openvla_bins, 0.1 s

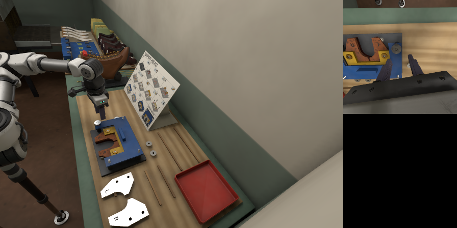R -329 -1 736, -14 75 65, -65 -57 51, 44. Base. Camera 649, 15 -75 -65

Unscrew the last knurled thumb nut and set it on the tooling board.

124 137 129 123 149 146 102 128 128 128
